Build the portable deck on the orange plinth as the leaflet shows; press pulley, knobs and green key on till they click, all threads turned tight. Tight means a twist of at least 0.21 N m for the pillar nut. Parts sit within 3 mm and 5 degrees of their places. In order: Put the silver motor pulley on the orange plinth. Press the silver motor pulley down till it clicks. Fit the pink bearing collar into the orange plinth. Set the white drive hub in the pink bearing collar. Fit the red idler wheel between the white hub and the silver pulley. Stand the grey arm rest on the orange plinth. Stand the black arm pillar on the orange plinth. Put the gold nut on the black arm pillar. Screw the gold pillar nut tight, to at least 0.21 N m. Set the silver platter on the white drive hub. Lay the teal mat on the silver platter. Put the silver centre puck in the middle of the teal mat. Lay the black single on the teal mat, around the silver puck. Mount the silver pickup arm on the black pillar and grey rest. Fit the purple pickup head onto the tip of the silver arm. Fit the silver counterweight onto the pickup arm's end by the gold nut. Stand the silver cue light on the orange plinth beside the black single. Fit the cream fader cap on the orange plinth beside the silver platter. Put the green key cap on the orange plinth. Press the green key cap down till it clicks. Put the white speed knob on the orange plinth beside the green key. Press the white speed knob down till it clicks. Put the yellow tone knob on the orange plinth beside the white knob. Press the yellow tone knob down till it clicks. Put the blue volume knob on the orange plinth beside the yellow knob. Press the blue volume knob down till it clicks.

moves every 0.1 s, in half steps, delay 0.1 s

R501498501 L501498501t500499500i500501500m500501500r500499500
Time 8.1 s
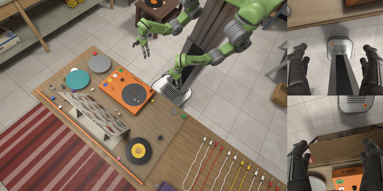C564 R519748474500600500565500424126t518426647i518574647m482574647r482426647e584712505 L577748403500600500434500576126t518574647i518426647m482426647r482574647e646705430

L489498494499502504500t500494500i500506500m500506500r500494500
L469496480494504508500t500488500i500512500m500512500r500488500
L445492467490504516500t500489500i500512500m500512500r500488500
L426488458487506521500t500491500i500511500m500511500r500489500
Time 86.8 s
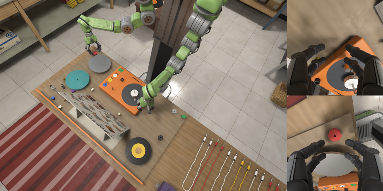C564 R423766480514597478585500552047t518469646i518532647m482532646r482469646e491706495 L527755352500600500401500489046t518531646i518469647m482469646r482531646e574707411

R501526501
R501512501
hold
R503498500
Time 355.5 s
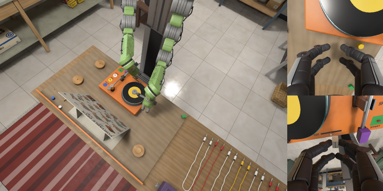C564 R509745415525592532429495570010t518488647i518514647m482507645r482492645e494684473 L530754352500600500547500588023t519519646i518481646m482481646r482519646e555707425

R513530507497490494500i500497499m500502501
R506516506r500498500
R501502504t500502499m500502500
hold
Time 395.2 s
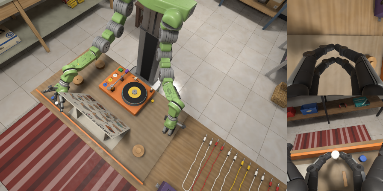C564 R374753357451564441427508568126t518402631i518604628m482517650r482484649e445721460 L565756308501591458438467429000t519505646i518492646m482495646r482508646e562729406

R500482503
hold
hold
hold
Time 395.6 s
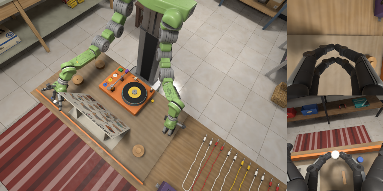C564 R373749357451564441428508568126t518402631i518604628m482517650r482484649e445719460 L565756308501591458438467429000t519505646i518492646m482495646r482508646e562729406

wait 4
R500496503 L497494503
R500486503e497482497 L497486503e497488497
R500474503e499470499 L500474503e499474499
R500462506e499458499 L500460503e499462496
R500454506e499450499 L501452504e499454499
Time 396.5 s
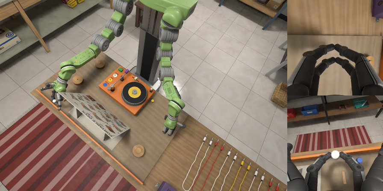C564 R373745357451564441428508568126t518402631i518604628m482517650r482484649e445715460 L565752308501591458438467429000t519505646i518492646m482495646r482508646e562725406

R500442506e497442497 L500442503e499446496
R500434503e499440496 L500436503e499442496
R500440503e499444496 L500438503e499444496
R500448503e499448496 L499446504e499448496
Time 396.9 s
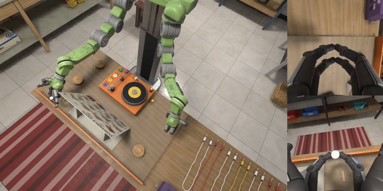C564 R373732357451564441428508568126t518402631i518604628m482517650r482484649e445704459 L565739308501591458438467429000t519505646i518492646m482495646r482508646e562713405

R501454504e499450499 L500452503e499452499
R501450504e499448499 L500450503e497452497
R501450504e499448496 L500450503e499452499
R500450503e499448496 L499448504e497452497
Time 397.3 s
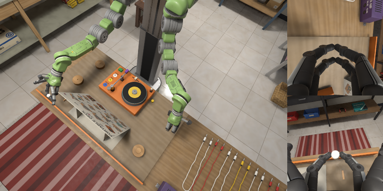C564 R373724357451564441428508568126t518402631i518604628m482517650r482484649e445696460 L565731308501591458438467429000t519505646i518492646m482495646r482508646e562706405

R499452504e497450497 L499452504e499454499
R499454504e497452497 L500452503t500497499e499454499
R500454506e497454497 L500456503e500454497
R501454504e499452496 L500454503e500456497
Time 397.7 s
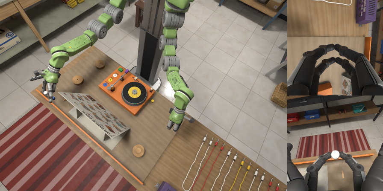C564 R373714357451564441428508568126t518402631i518604628m482517650r482484649e445687460 L565722308501591458438467429000t519505646i518492646m482495646r482508646e562696405

R501454504e499452496 L500454503e497456497
R501460504e499454496 L500456503r500498498e499458499
R500468503e497458497 L499468504e499462501
R499482504e497472497 L499480504e497474503
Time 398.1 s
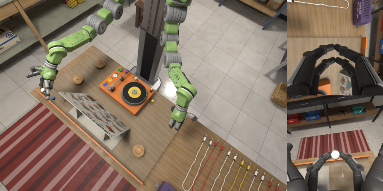C564 R374706357451564441428508568126t518402631i518604628m482517650r482484649e445678460 L565713308501591458438467429000t519504646i518491646m482495646r482508646e562688405

Lr500497499e497488500
R500498506
hold
hold
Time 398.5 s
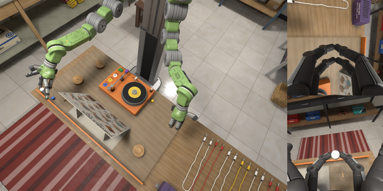C564 R373705357451564441428508568126t518402631i518604628m482517650r482484649e445675460 L565712308501591458438467429000t519504646i518491646m482495646r482508645e562684406

L501496504
Lt500498499 B500497500
B500485500
B500470499
B500459499
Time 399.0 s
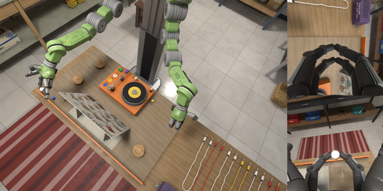C564 R373704358451564441428508568126t518402631i518604628m482517650r482484649e443675461 L564712308500591458438467428000t519504646i518492646m482495646r482508645e561684407

R484500516 B500458499
B499466499
B499482499
hold
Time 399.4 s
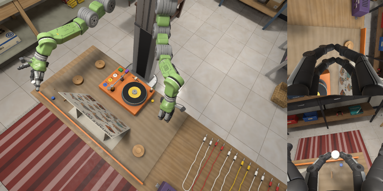C564 R357705370451564441428509569126t518402631i518604628m482517650r482484649e431675471 L548710320501590457438467429000t519505646i518492646m482495646r482508645e548684417

hold
hold
hold
hold
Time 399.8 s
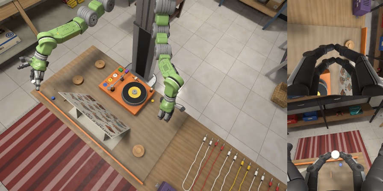C564 R360704368451564441428507568126t518402631i518604628m482517650r482484649e431675472 L551713319500591458438467428000t519505646i518492646m482495646r482508645e548684417

hold
Lr500496499
hold
hold
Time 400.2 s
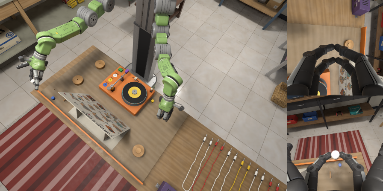C564 R357705371451564441428509569126t518402631i518604628m482517650r482484649e430675472 L548711320501591458438467429000t519505646i518492646m482495646r482508646e547684418

hold
R524506510
R542514525
R561524538
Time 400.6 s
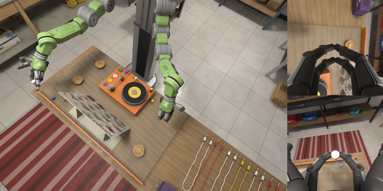C564 R360705370451564441428508569126t518402631i518604628m482517650r482484649e431676473 L550712319501591458438467429000t519505646i518492646m482495646r482508646e547684418

R575524541
R586532544
R596534542
R599536542 L501500501
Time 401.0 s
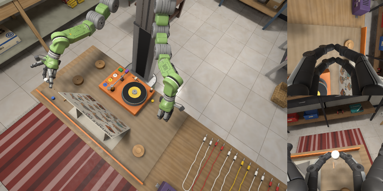C564 R374710377451564441428508569126t518402631i518604628m482517650r482484649e441688481 L549711320501591458438467429000t519505646i518492646m482495646r482508646e547684418

R599536545
R598536547
R596536548500500500500 Lr500497499
R595536547
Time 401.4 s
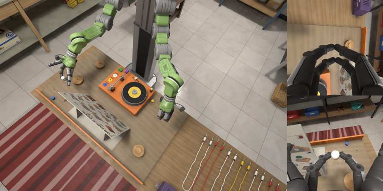C564 R395718386451564441428508569126t518402631i518604628m482517650r482484649e453699493 L550712319501591458438467429000t519505646i518492646m482495646r482508646e547684418

R596538545
R598536544
R599536545
R598536547
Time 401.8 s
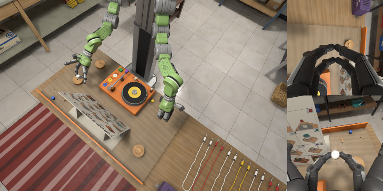C564 R414725395451563441428508569126t518402631i518604628m482517650r482484649e462706505 L550712320501591458438467429000t519505646i518492646m482495646r482508646e547684418

R596536545
R596536545
R598536547500500500500
R598536547
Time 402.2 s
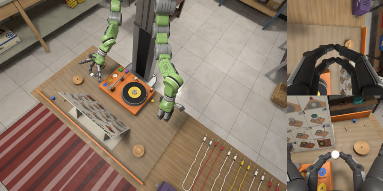C564 R434733403451564441428508569126t518402631i518604628m482517650r482484649e468710516 L550712320501591458438467429000t519505646i518492646m482495646r482508646e547684418

R598536547
R595536544
R591534542
R581530538
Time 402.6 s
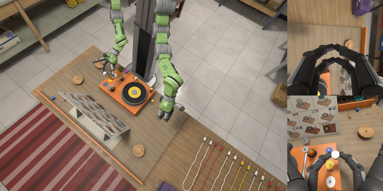C564 R454740412450563440428508569126t518402631i518604628m482517650r482484649e470713525 L550712320501591458438467429000t519505646i518492646m482495646r482508646e547684418

R568528531500498500500
R548532523
R528534517
R513522510
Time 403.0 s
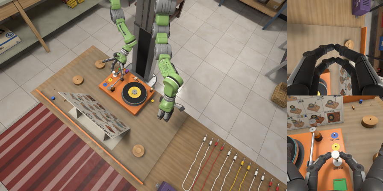C564 R468746418450563440427507568126t518402631i518604628m482517650r482484649e471714528 L550712320501591458438467429000t519505646i518492646m482495646r482508646e547684418

hold
hold
hold
hold
R497500503500490500500
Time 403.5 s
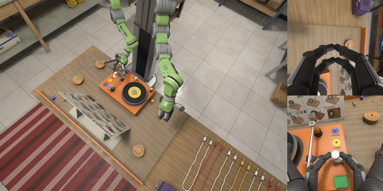C564 R469749419451563440427508568126t518402631i518604628m482517650r482484649e471714528 L550712320501591458438467429000t519505646i518492646m482495646r482508646e547684418

R494504506500480500500
R492506508500474500500
R493504507499474499500
R494506506499482499500
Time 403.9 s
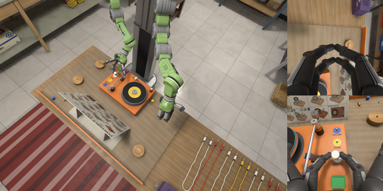C564 R469750420458564435420507559126t518402631i518604628m482517650r482484649e469715533 L550712320501591458438467429000t519505646i518492646m482495646r482508646e547684418

R497508503
R500508503
R501508501
R500510503
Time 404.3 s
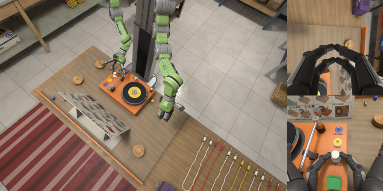C564 R468752420463563432416508553126t518402631i518604628m482517650r482484649e468715536 L550712320501591458438467429000t519505646i518492646m482495646r482508646e547684417

R500510503
R499508504
R499510504
hold
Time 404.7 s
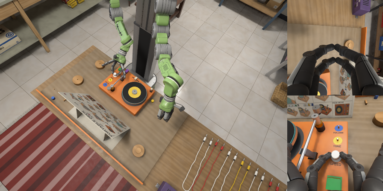C564 R468754420463563432416508553126t518402631i518604628m482517650r482484649e468715536 L550712320501591458438467429000t519505646i518492646m482495646r482508646e547684418

hold
hold
Rm500507500r500492500
Rm500508500r500493499
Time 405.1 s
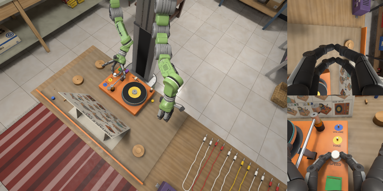C564 R468754420463563432416508553126t518402631i518604628m482517650r482484649e468715536 L550712320501591458438467429000t519505646i518492646m482495646r482508646e547684417

hold
R500500503m500506499r500494499
Rm500502498r500497499
hold
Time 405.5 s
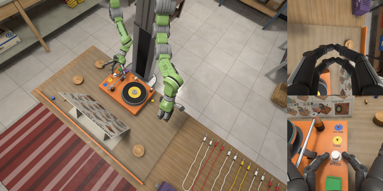C564 R468755420463563432416508553126t518402631i518604628m482525649r482476648e468715536 L550712320501591458438467429000t519505646i518492646m482495646r482508646e547684418

Rm500499498r500500499
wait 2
R500492503
R500486503
R500482503
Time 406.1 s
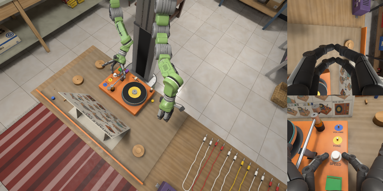C564 R468754420463563432416508553126t518402631i518604628m482524647r482476647e468715536 L550712320501591458438467429000t519505646i518492646m482495646r482508646e547684418

R500484503
R497488500
R496492499
R496494499
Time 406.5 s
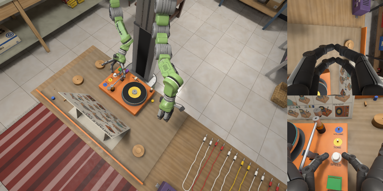C564 R468751419463563432416508553126t518402631i518604628m482524647r482476647e468715536 L550712320501591458438467429000t519505646i518492646m482495646r482508646e547684418

R499496501
hold
hold
Rm500493501r500507501
hold
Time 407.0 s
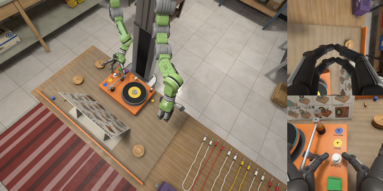C564 R468751419463563432416508553126t518402631i518604628m482523647r482476647e468715536 L550712320501591458438467429000t519505646i518492646m482495646r482508646e547684418

Rm500492500r500508500
Rm500491499r500510499
Rm500490498r500510498
Rm500490498r500510498
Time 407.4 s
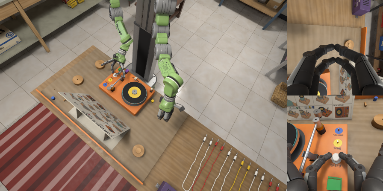C564 R468751419463563432416508553126t518402631i518604628m482514647r482486647e468715536 L550712320501591458438467429000t519505646i518492646m482495646r482508646e547684418

hold
hold
hold
R500500503
R500504503
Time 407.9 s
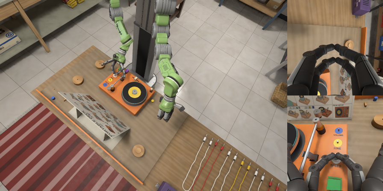C564 R468751419463563432416508553126t518402631i518604628m482507646r482493646e468715536 L550712320501591458438467429000t519505646i518492646m482495646r482508646e547684418

R500506503
R500508503
R500510503
R500514503m500498499
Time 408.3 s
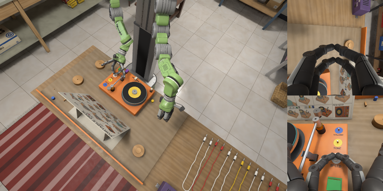C564 R468751419463563432416508553126t518402631i518604628m482507646r482493646e468715536 L550712320501591458438467429000t519505646i518492646m482495646r482508646e547684418

R499516504m500497499
R499518504
Rm500498500
R501518504r500502499
